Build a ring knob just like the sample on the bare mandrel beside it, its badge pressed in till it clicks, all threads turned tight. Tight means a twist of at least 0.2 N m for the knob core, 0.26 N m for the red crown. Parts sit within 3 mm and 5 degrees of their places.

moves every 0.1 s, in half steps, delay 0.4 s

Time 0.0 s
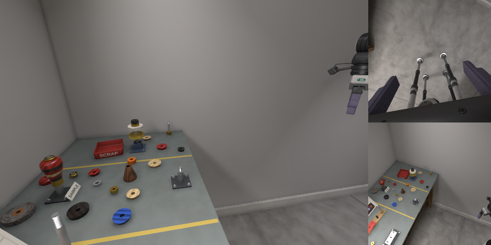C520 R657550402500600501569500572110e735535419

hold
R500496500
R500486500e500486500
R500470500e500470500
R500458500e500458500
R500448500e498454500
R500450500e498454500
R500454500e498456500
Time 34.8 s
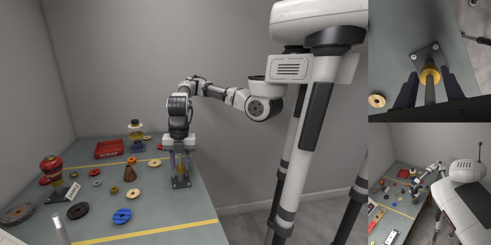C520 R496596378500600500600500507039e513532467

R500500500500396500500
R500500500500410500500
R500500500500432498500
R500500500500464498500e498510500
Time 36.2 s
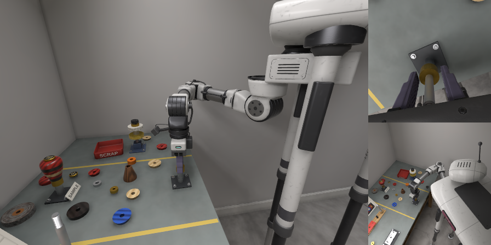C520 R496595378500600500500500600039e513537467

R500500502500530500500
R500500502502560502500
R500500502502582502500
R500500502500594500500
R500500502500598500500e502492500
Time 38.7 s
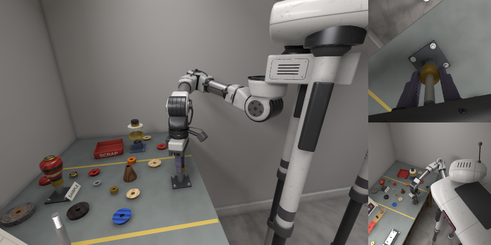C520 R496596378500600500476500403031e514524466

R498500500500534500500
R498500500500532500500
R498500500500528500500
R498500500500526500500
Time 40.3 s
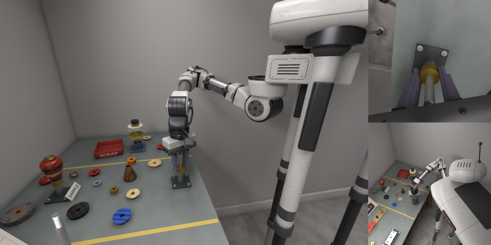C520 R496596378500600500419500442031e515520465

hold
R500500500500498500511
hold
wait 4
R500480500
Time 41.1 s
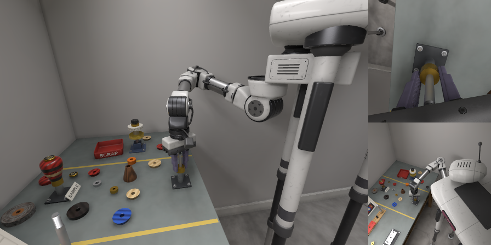C520 R496596378500600500419500442036e515520465

R500458500
R500432500
R502414502500500500509
R501416518500496500500
R500432538500492498500
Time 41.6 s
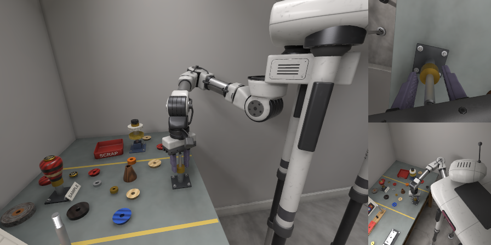C520 R496594378500600500419500441042e515519465

R498464568500488498500e559512551
R496492594500484500500e575534564
R498506607500482500500e587544568
R498508609500482500500
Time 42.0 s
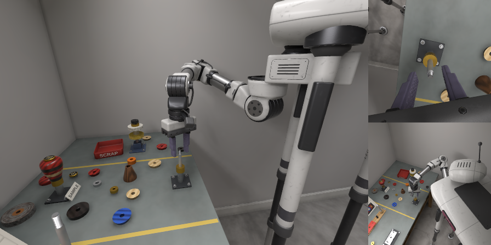C520 R496578379499600500419500441042e520512467

R498510607502482500500
R498510607502482500500
R498510607500482498500
R498514607500482498500
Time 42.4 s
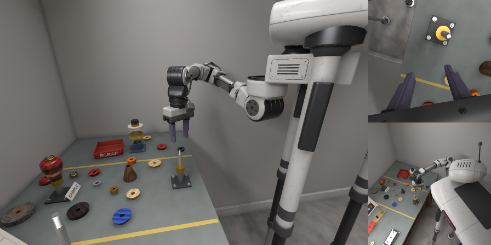C520 R495574397500600500426500432051e536518479

R497532597502484500500
R497554583502486500500
R498574554502492500500
R498580528502496500500e519546507
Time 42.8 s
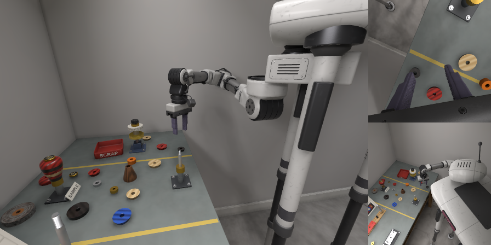C520 R494576423500600500437500422051e559528489

R499564508e504538503
R500542500
R500520498
hold
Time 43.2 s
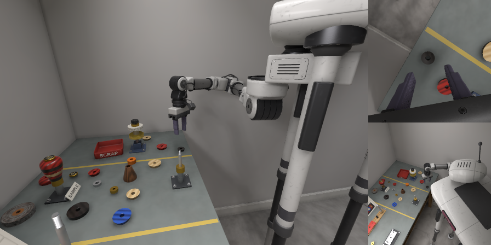C520 R494586438500600501444501417051e567535491

hold
hold
R500516500
R500534500
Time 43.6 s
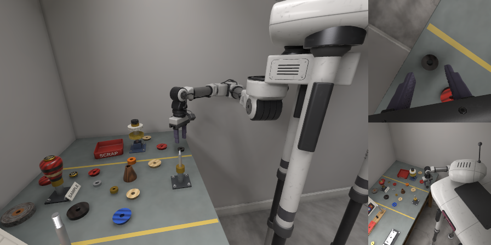C520 R494597439500600501445501417051e568541491

R500550500
R500554500498500502500
R500544500
R500528500500500500500
hold
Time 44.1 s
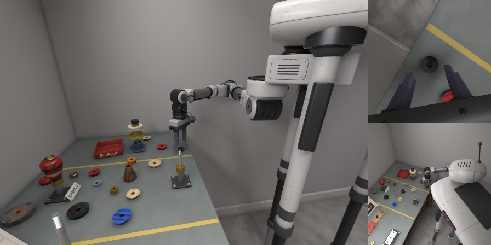C520 R494600439500600501444501417051e568542491

R500504498
hold
R500500500500500500477
hold
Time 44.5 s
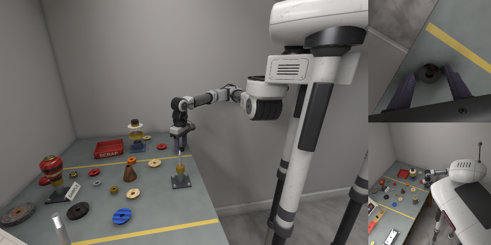C520 R494609439500600500445500417051e568547491

hold
hold
hold
hold
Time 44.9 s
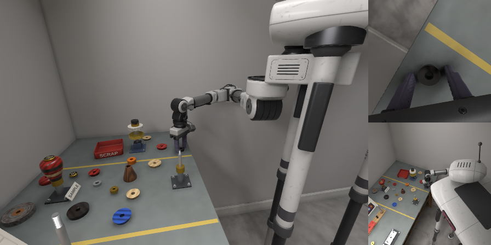C520 R494610439500600500445500417044e568547491

hold
R500500500500500500490
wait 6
R500480500
R500456500
R500426500
R502406498
R502394490e496452499
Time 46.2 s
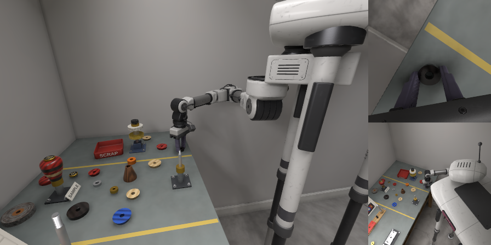C520 R494610439500600501445500417035e568547491

R501394478500496500500e484452496
R501408452500492500500e463452490
R503428426500488498500
R502454405500486498500
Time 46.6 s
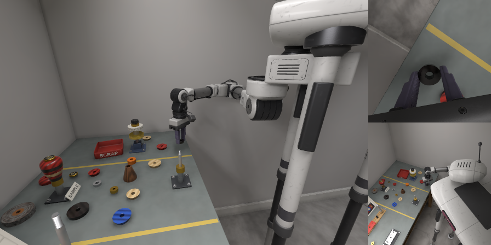C520 R494595438499600501444500417035e568539491

R502474395500484500500
R503488389498484500500
R503492387498484500500
R501492387498484500500e400478452
